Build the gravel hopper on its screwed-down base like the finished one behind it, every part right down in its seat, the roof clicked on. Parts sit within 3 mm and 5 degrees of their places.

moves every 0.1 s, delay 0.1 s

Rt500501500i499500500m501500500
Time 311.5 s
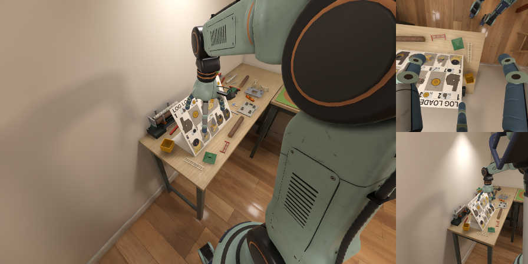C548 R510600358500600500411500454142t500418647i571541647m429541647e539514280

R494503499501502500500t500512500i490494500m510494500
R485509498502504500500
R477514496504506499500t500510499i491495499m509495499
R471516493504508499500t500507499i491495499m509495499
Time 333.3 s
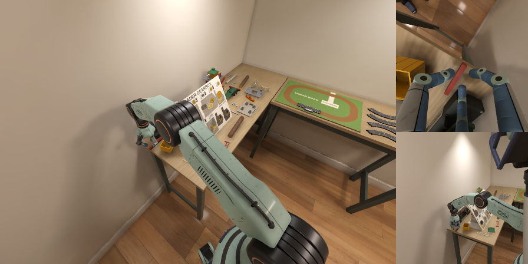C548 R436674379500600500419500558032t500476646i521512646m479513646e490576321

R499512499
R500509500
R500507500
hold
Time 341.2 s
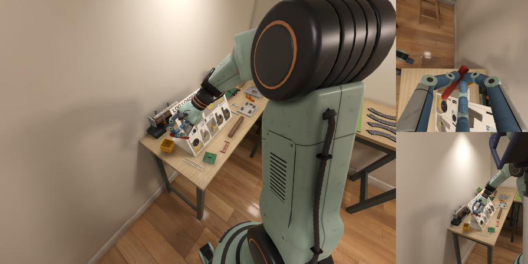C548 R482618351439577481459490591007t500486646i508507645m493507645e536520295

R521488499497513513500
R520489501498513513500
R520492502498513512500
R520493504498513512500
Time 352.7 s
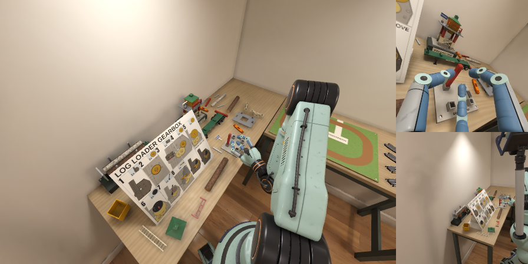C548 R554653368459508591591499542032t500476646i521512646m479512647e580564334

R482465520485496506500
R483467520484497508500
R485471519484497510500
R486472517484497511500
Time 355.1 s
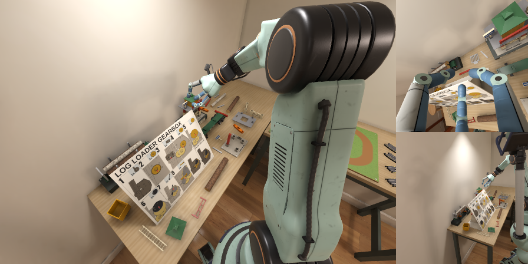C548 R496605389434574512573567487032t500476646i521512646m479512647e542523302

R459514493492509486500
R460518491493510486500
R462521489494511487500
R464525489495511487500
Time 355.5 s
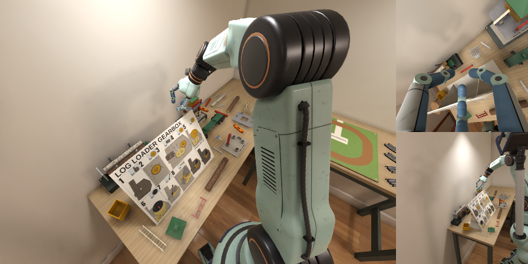C548 R479611386452587508582548470032t500476646i521512646m479512647e533525303

R466529488495511486500
R468533486495512486500
R471539485495511486500
R476544484494510485500
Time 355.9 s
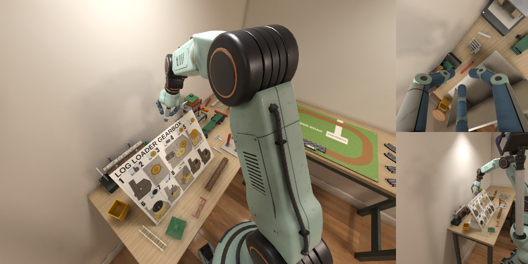C548 R465624381473596508584528453032t500476646i521512646m479512647e521530305

R481549485494508485500
R487551486494507487500
R494553487495505489500
R500552488496504491500
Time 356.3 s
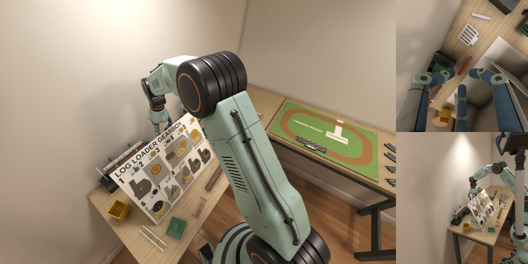C548 R458641375492600502581508442032t500476646i521512646m479512647e508542312

R506548489497502494500
R509543490
R510533492
R507523495500501500500
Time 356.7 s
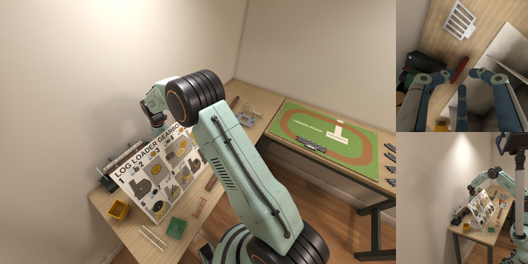C548 R459665369504600497578495438032t500476646i521512646m479512647e502552316

R503512498
R501504500500500500500
hold
hold
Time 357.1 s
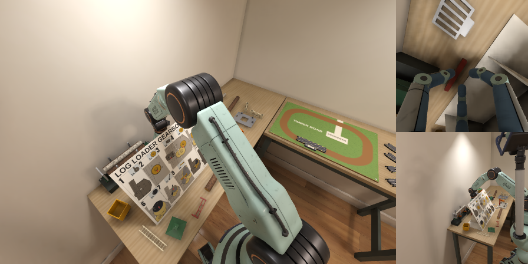C548 R461672368504600497578495438032t500476646i521512646m479512647e501554318

hold
R500506502
R500511504
R500513503
R500511502
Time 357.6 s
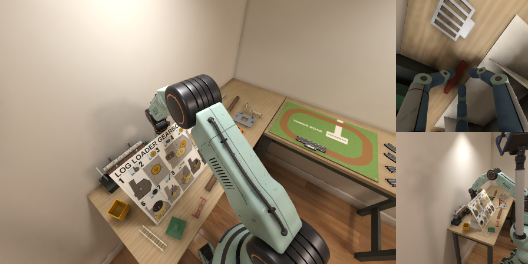C548 R461673369504600497578495438032t500476646i521512646m479512647e500556319

R501510500
R500508500
R500504500
hold
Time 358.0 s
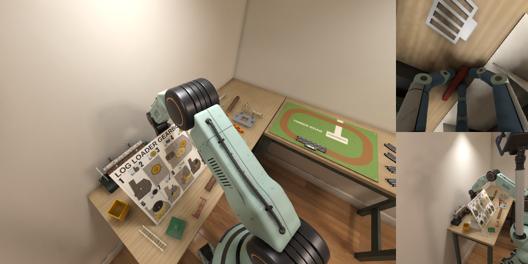C548 R461678369504600496578495438032t500476646i521512646m479512647e500559320

Rt500505500i496498500m505497500
hold
Rt500505500i496498500m505497500
Rt500505500i496498500m505497500
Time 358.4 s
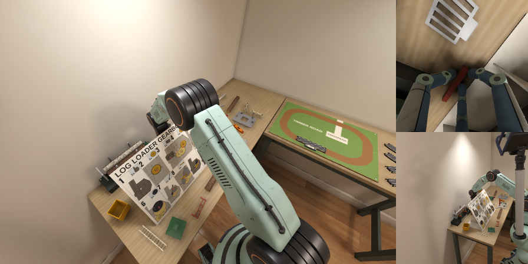C548 R461679369504600497578495438025t500480646i518510646m482510647e500559320

Rt500505500i496498500m505497500
Rt500501500i496498500m505497500
Rt500499500i496497500m500499499
Ri495497500
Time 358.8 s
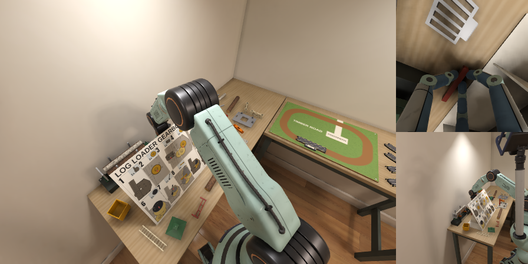C548 R461679369504600497578495438017t500483647i514509647m487508648e500559320

Ri495497499
Ri495496499m499500500
Ri495496499
Rt500503499i499498499m501500500
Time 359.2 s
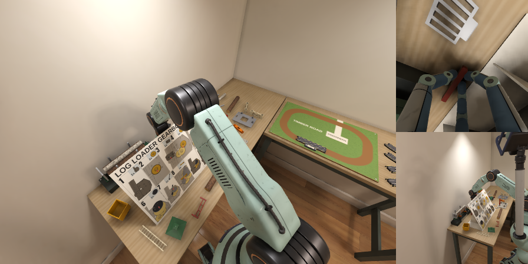C548 R461679369504600497578495438015t500481647i510507647m486508646e500559320

Rt500507497i495496496m506497497
Rt500511495i491493493m511494494
R500499500t500513494i488491492m512492493
R500494500i492491494m507493496
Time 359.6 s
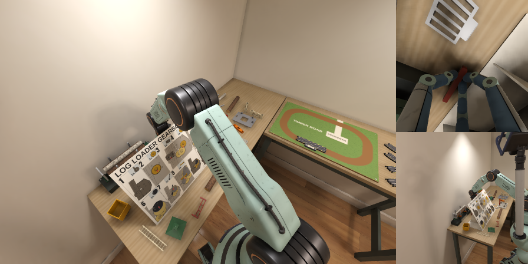C548 R461679369504600497578495438011t500482647i507506646m489507645e500559320

R500488500i494492495m507494495
R500480500i494491495
R500473500
R500469500
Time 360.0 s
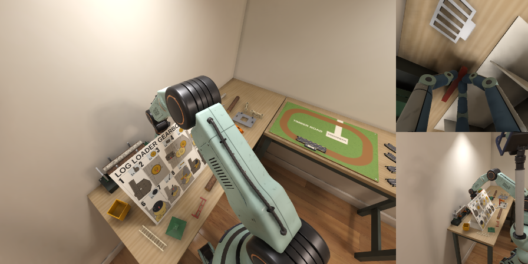C548 R461675369504600497578495438007t500483647i505506644m493506644e501556319

R500472500
R500483500i495491496
R500494500
hold
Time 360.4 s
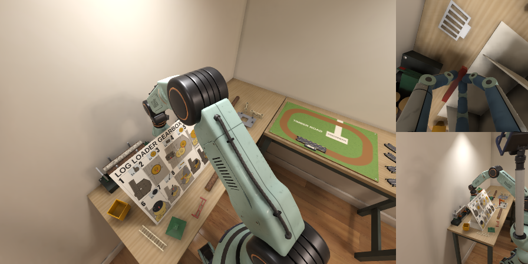C548 R461662369504600497578495438007t500483647i505506645m493506643e503550316

hold
R503498503502498502500
R505495507504495505500i496490496
R506487517505493508500
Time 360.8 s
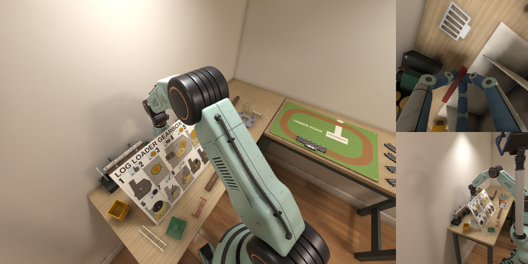C548 R462662370503600498579496439007t500483647i505505645m493506643e504549315

R506478528506491510500
R507471536507489511500
R509467539508488511500m506493495
R512466540509487510500
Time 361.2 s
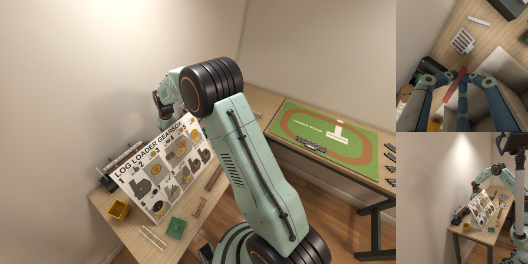C548 R464654381489599506586513450007t500483647i506505645m493506643e511544316

R514467538509487510500
R517468536508486510500
R521470533508486509500i497490496
R525472530509486509500
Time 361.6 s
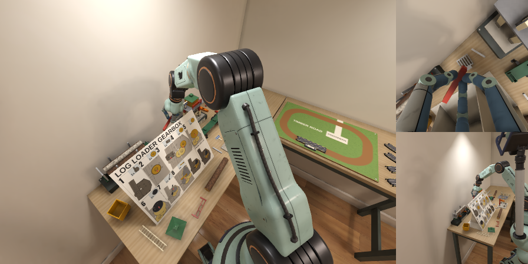C548 R469639397472595514590531470007t500482647i506505645m493506643e519541318

R528474525509486509500
R531476521509486509500
R534479517509486509500
R536483512510486508500
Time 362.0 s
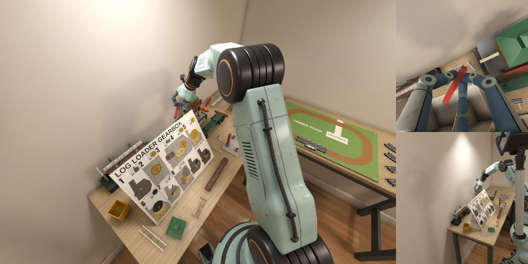C548 R479629408458589518590544491007t500482647i506505645m493506643e529539320

R537487508510487508500
R538490504511488508500
R538493501512489508500i498490497m505492496
R537495498513490507500
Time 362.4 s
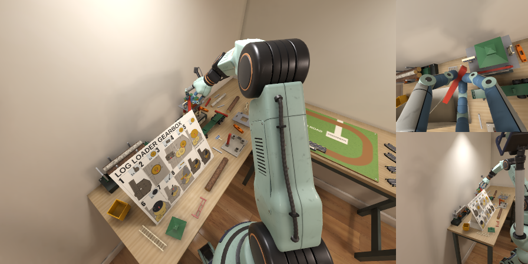C548 R496621413442579521581555519007t500482647i506505645m493506643e539537320

R535498497514491507500
R533502495514492506500
R532504493515493506500
R530506492516494505500
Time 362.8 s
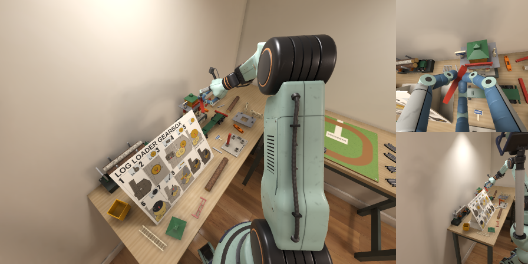C548 R511619412431567527571557541007t500482647i506505645m494506643e548535319

R529509492516495505500
R528512491517495504500i498491497m505491495
R527514491517496503500
R526515490517497503500
